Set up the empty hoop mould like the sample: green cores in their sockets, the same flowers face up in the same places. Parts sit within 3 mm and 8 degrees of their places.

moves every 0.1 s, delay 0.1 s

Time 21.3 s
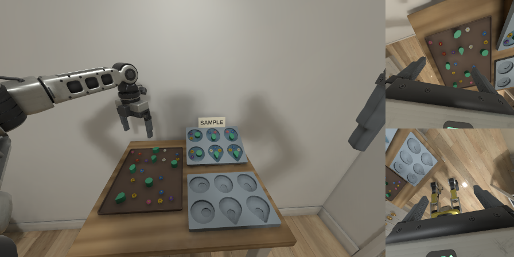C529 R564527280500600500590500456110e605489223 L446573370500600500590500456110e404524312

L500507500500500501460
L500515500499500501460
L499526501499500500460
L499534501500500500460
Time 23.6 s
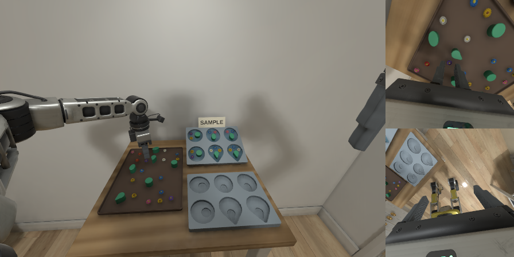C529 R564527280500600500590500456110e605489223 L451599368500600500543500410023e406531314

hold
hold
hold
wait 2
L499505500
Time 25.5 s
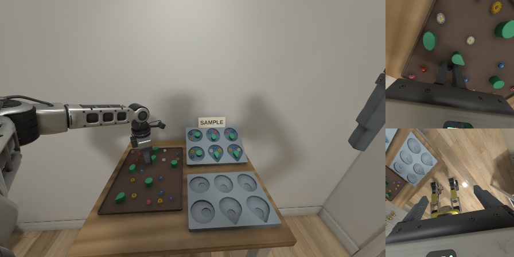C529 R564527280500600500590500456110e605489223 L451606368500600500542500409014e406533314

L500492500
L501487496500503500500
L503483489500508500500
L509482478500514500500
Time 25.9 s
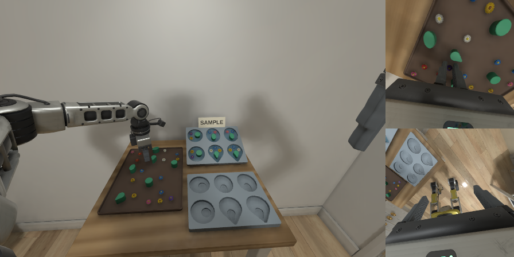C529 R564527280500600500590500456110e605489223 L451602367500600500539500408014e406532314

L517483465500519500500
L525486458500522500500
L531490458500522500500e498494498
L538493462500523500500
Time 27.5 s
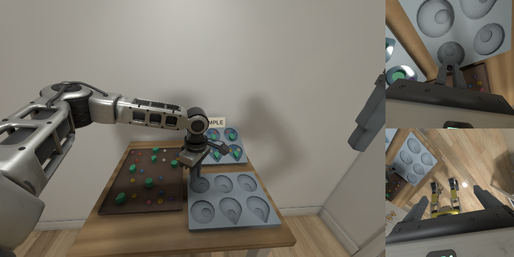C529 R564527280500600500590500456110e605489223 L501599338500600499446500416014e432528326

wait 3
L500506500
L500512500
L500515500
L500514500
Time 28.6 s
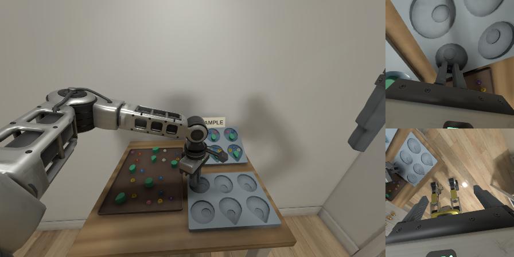C529 R564527280500600500590500456110e605489223 L501606338500600500446500416014e433531327

hold
L500500499500500500503
hold
L500497500
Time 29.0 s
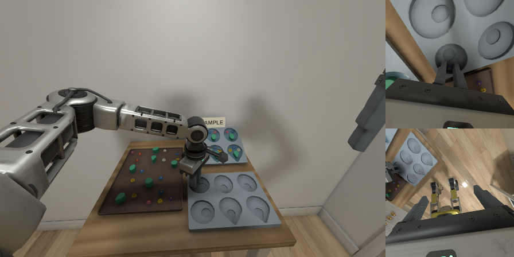C529 R564527280500600500590500456110e605489223 L501606338500600500446500416017e433531327

L500492501
L498486504500497500500
L495484508500491500500
L490484518500485500500
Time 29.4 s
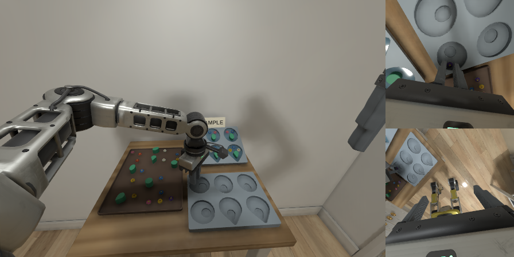C529 R564527280500600500590500456110e605489223 L501601339500600500449500414017e432530326

L483486531500479500500e492493497
L478490540500476500500e492495497
L476495543500475500500e494499498
L476499542500475500500
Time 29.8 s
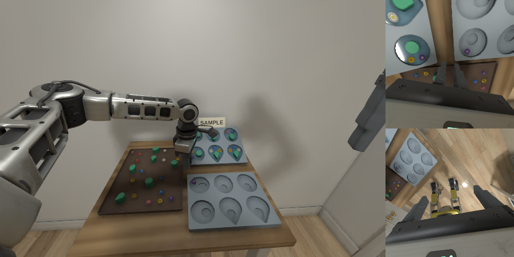C529 R564527280500600500590500456110e605489223 L493596353500600500479500402017e428528325

L478503540500475500500
L482507533501478501500
L488510523501486501500
L494508512501493500500
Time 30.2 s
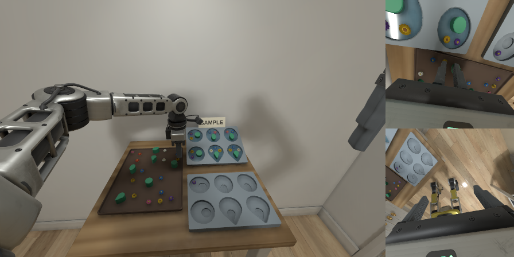C529 R564527280500600500590500456110e605489223 L485598369500600500513500401017e428530325

L498504504
hold
L500500500500500500500
hold
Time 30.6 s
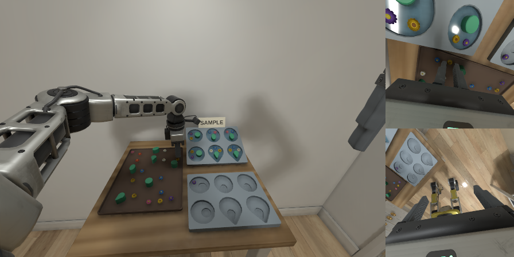C529 R564527280500600500590500456110e605489223 L483600371500600500516500401017e429531326

hold
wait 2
L500506499500504500500
L499511499500507500500
L499514499500505500500
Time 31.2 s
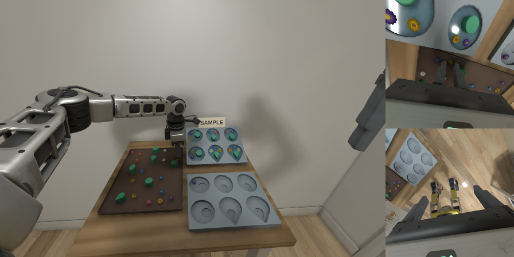C529 R564527280500600500590500456110e605489223 L484600371500600500514500401017e429531326

L500513500500503500500
L500509500
L500505500
L500502500
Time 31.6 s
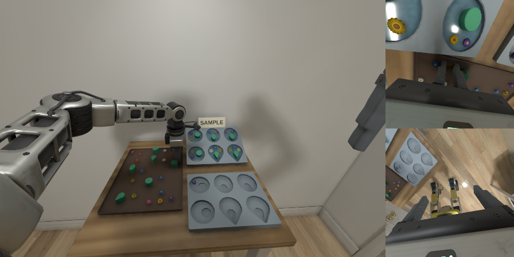C529 R564527280500600500590500456110e605489223 L483606370500600500509500400017e429534326

hold
hold
L500500500500500500496
hold
hold
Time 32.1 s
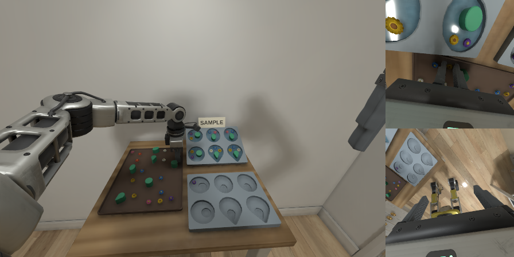C529 R564527280500600500590500456110e605489223 L483606370500600500509500400017e429534326

L500500500500500500497
L500499500
L500495500
L500489499500501500496
L501484497500506500509e498491499
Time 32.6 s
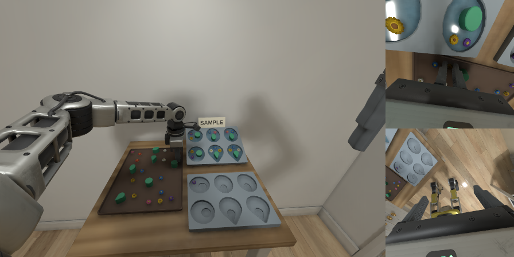C529 R564527280500600500590500456110e605489223 L483605370500600500509500400014e429534326

L504481494500512500500e499488499
L510479483500518500500
L515479472500523500500
L519484464500525500500
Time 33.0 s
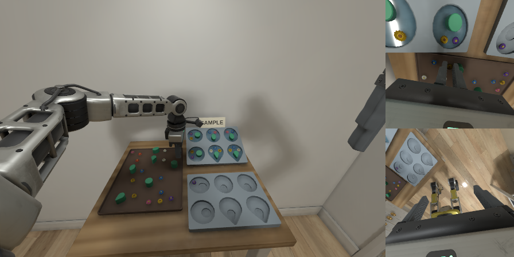C529 R564527280500600500590500456110e605489223 L485598367500600500492500400014e428529325

L521491460499525500500
L522498458499525501500
L523502458500525500500e508496502
L522507461500524500500
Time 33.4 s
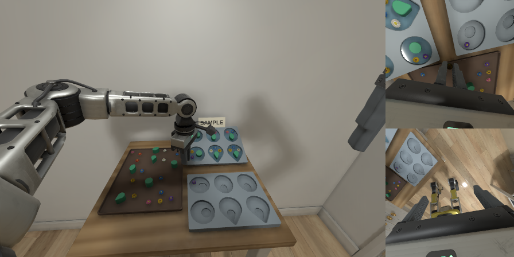C529 R564527280500600500590500456110e605489223 L494593350500600500456500410014e428527325

L519510466499523500500
L513512476499518500500
L508511486500511500500
L503507494
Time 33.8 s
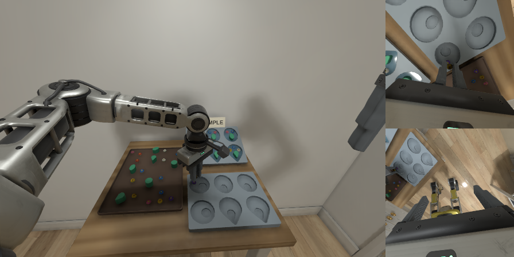C529 R564527280500600500590500456110e605489223 L502597336500600500429500430014e432528326

L501503498
hold
hold
hold
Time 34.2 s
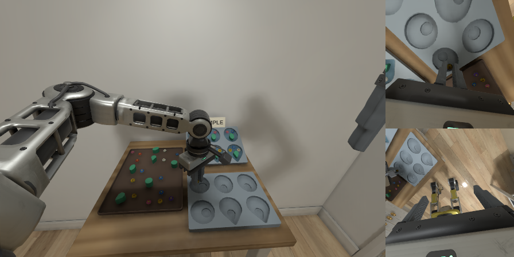C529 R564527280500600500590500456110e605489223 L503599334499600500426500432014e433528326

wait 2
L500505500
L499511500
L499514500
L500514501500501499500
L500510500
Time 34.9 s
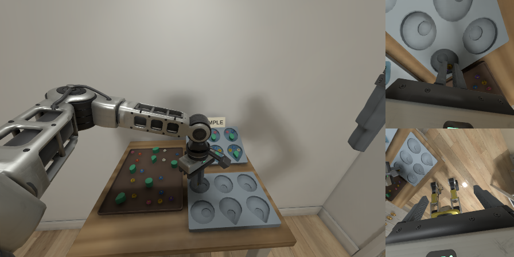C529 R564527280500600500590500456110e605489223 L503603334499600500426500432014e433530327

L500506500500500500500
hold
hold
hold
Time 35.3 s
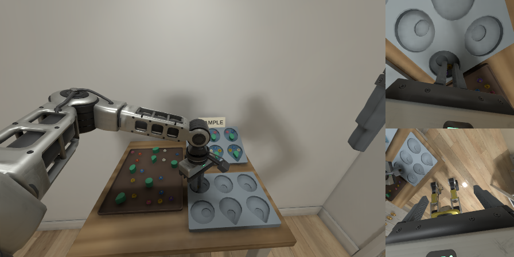C529 R564527280500600500590500456110e605489223 L503606334500600500426500433014e434532327

L500500500500500500510
L500500500500500500503
L500498500
L500493500
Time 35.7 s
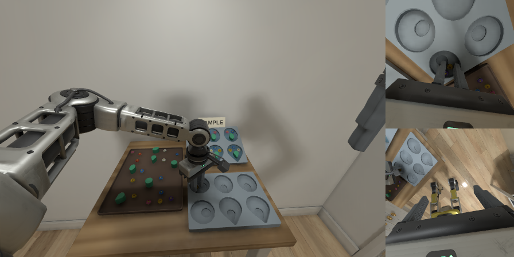C529 R564527280500600500590500456110e605489223 L503606334500600500426500433017e434532327

L500492500
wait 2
L500500500
hold
L500500500500500500483
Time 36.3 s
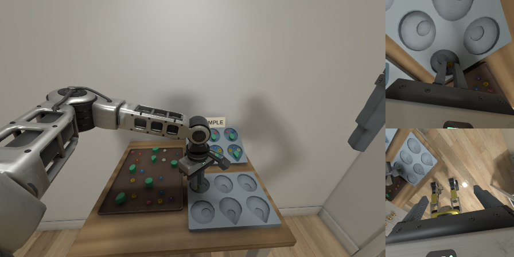C529 R564527280500600500590500456110e605489223 L503603334500600500426500433017e433531327

hold
hold
hold
L502500501
L506499504e506495501
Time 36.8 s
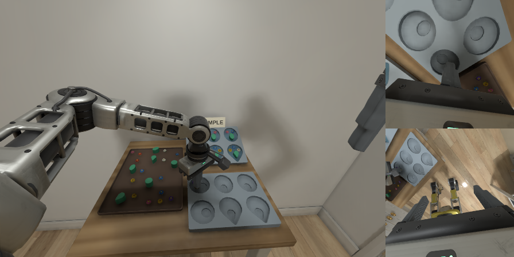C529 R564527280500600500590500456110e605489223 L503603334500600500426500433000e433531327

L509499507
L509500508
L507503505
L503506502
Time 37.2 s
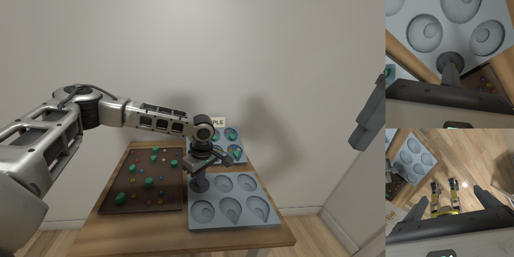C529 R564527280500600500590500456110e605489223 L506603336500600500426500433000e437530327

L499507499
L496505496
L494502495
L495500496
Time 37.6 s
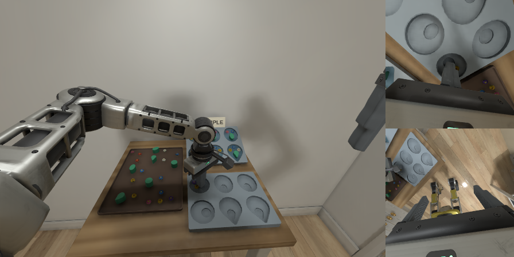C529 R564527280500600500590500456110e605489223 L506605336500600500426500433000e437531328

L496500497
hold
L500497500
L502492501
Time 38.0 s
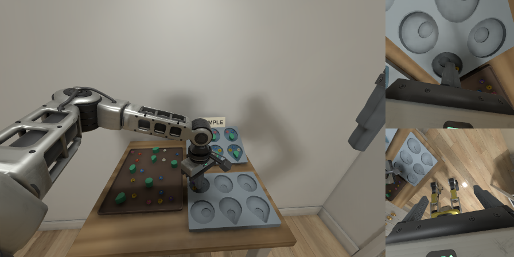C529 R564527280500600500590500456110e605489223 L504606335500600500426500433000e435531327

L502491501
hold
hold
hold
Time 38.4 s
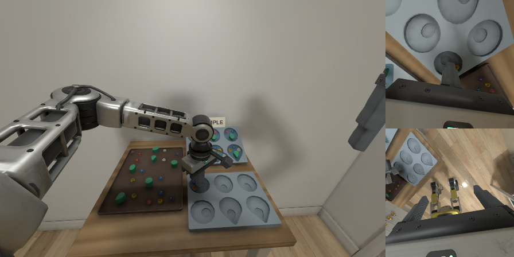C529 R564527280500600500590500456110e605489223 L505603335500600500426500433000e435530327

L497495501500500500523
L492489502
L479486505
L466487508
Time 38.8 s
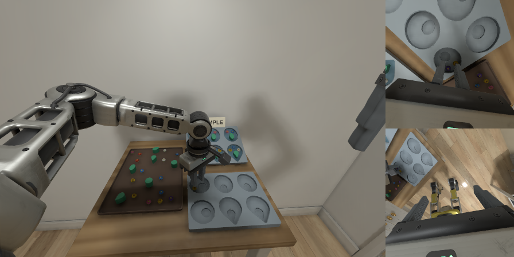C529 R564527280500600500590500456110e605489223 L502600336500600500426500433023e434529327

L456490510
L451494512e458499482
L452500512e460500480
L456504511
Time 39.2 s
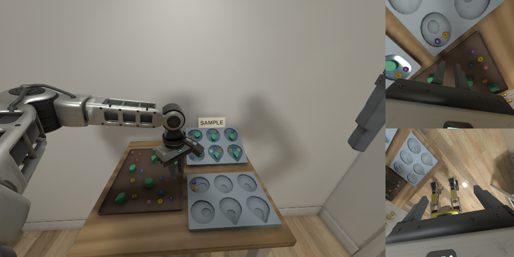C529 R564528280500600500590500456110e605490223 L483596341500600500426500433023e417529321

L467508508
L480509505
L491506502
hold
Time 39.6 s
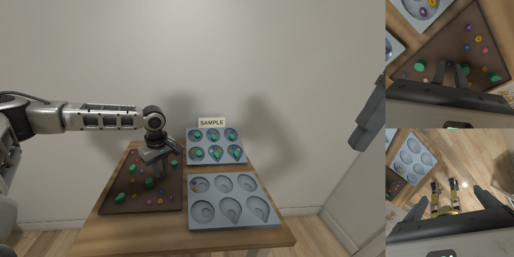C529 R564527280500600500590500456110e605489223 L471599343500600500426500433023e406531314

L500501500
hold
hold
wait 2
L500505500
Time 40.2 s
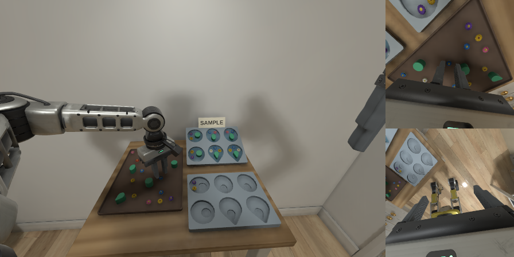C529 R564527280500600500590500456110e605489223 L471600343500600500426500433023e406531314

L501511500
L500513500
L500512500
L500509500
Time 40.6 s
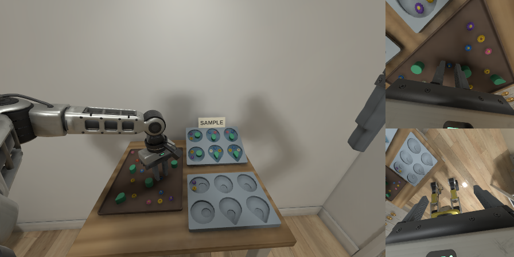C529 R564527280500600500590500456110e605489223 L471603343500600500426500433023e407532315

L500506500
hold
hold
hold
